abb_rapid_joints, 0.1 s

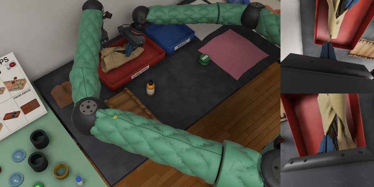R joints 79 17 -83 71 93 -70 -39, 927 111 55, 0 42 -91, 100 0 1, 2. L joints 89 34 -88 72 89 -91 -52, 972 238 141, 0 0 -100, -100 0 0, 2. Torso joints 669. Base. Camera 106 683 1091, 46 -37 -81, -62 -78 0
T_ROB_R: MoveAbsJ [78.8,16.7,-82.8,71.4,93.3,-69.5,-38.9], vmax, fine, tool0;
T_ROB_R: g_MoveTo 2.0;
T_ROB_L: MoveAbsJ [89.4,33.8,-88.5,71.7,88.7,-90.5,-51.9], vmax, fine, tool0;
T_ROB_L: g_MoveTo 1.8;
Set_torso [668.8];
Set_base [0.0,0.0,0.0];

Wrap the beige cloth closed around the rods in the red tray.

T_ROB_R: MoveAbsJ [78.8,17.0,-82.9,72.1,93.2,-69.6,-38.5], vmax, fine, tool0;
T_ROB_R: g_MoveTo 0.0;
T_ROB_L: MoveAbsJ [89.3,33.6,-88.4,71.0,88.6,-90.4,-52.3], vmax, fine, tool0;
T_ROB_L: g_MoveTo 3.1;
Set_base [0.1,0.0,0.0];
